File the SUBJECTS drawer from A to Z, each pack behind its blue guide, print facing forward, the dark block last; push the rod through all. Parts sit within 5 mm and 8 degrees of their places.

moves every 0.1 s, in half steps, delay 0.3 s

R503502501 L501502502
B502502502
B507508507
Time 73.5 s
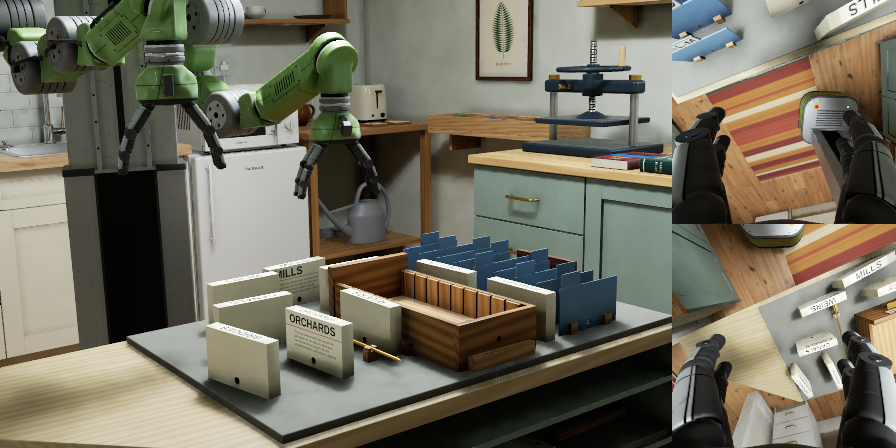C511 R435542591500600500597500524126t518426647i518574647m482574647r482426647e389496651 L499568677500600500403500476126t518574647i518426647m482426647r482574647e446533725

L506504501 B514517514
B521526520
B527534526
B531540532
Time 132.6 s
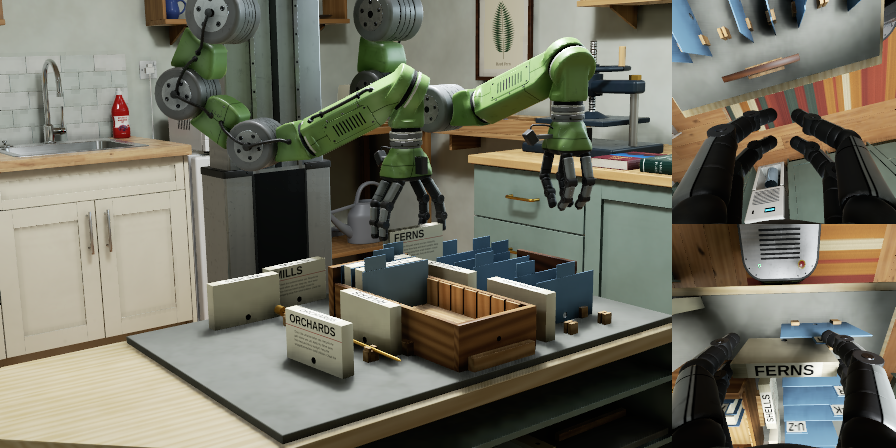C511 R531583652500600500582500557093t518442649i518551650m482568647r482432647e461545675 L605573658500600499469501595015t518515646i518484646m482484647r482516647e553532710

B500507500
B500505500
B500504500
hold
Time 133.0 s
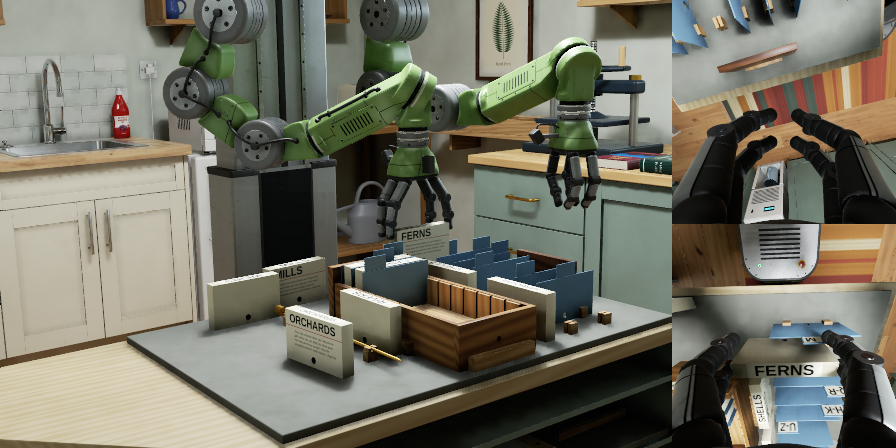C511 R534583655500600500582500557093t518442649i518551650m482568647r482432647e464545677 L609573660500600499469501595015t518515646i518484646m482484647r482516647e556532713

hold
B500501500
B500503500
B500504500
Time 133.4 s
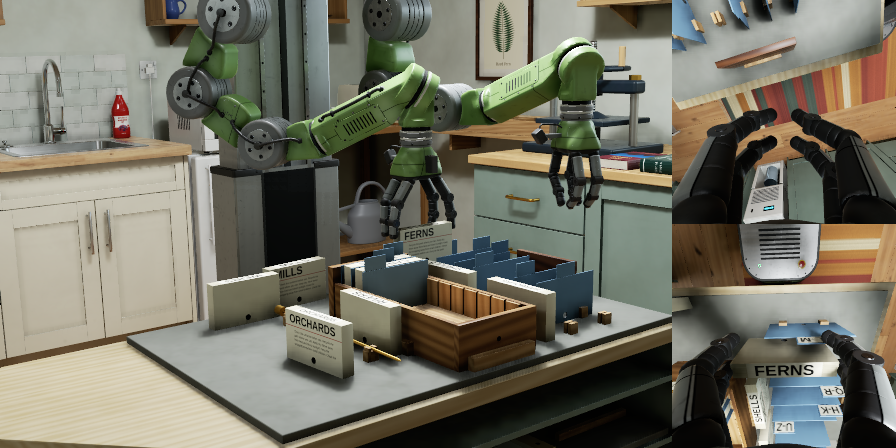C511 R535583655500600500582500557093t518442649i518551650m482568647r482432647e465545678 L610573661500600499469501595015t518515646i518484646m482484647r482516647e557532714

B500506500
B500507500
B500508499
B501509500
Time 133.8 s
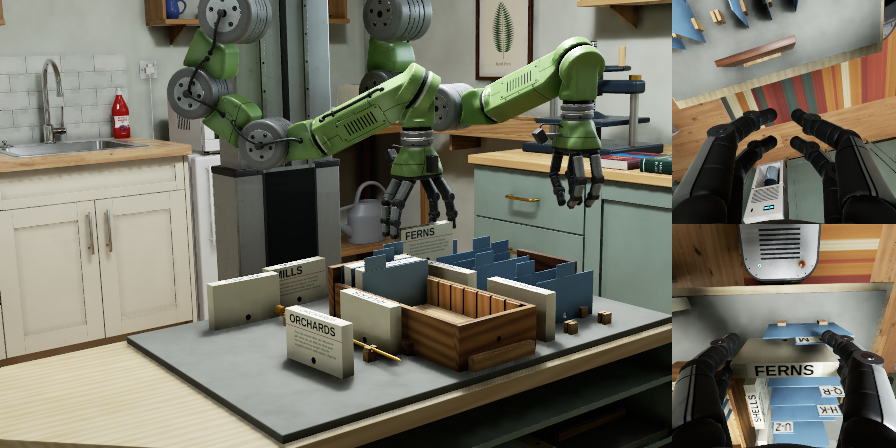C511 R536583656500600500582500557093t518442649i518551650m482568647r482432647e467545679 L611573661500600499469500595015t518515646i518484646m482484647r482516647e559532715

B501510500
B500510500
B500510500
B500510500
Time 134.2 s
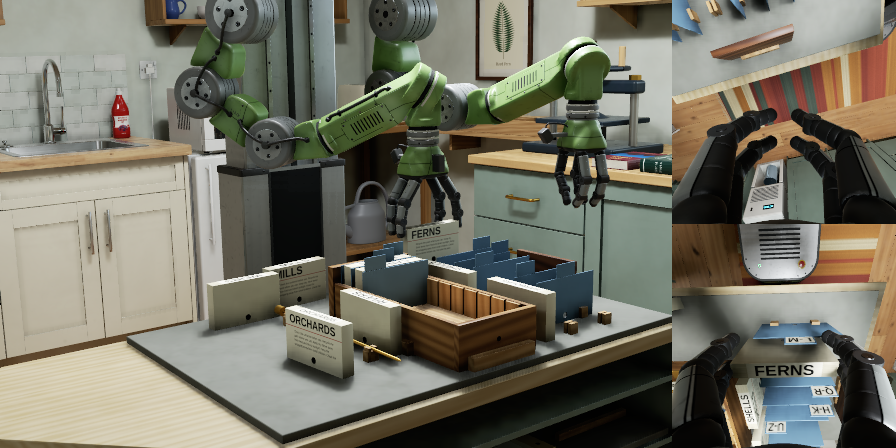C511 R539583658500600500582500557093t518442649i518551650m482568647r482432647e469545680 L614573663500600499469501595015t518515646i518484646m482484647r482516647e561532716

B500510500
B500509500
B500508500
B500506500
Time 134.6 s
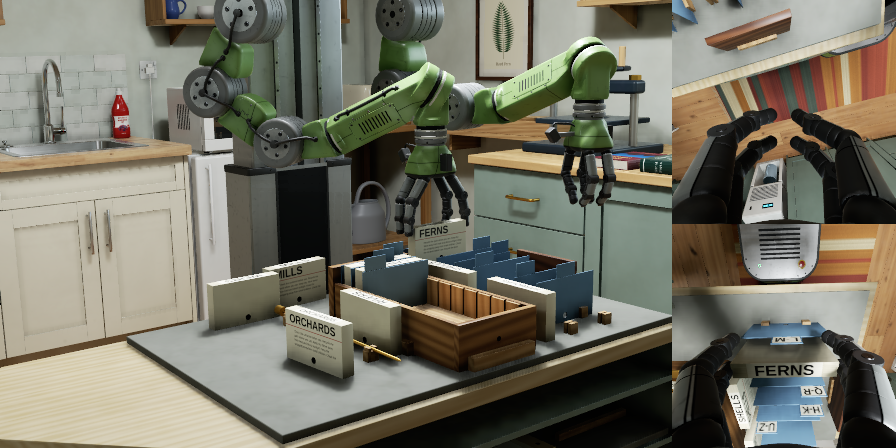C511 R543583661500600500582500557093t518442649i518551650m482568647r482432647e473545683 L617573666500600499470501595015t518515646i518484646m482484647r482516647e565532718

B500505500
B500504500
hold
hold
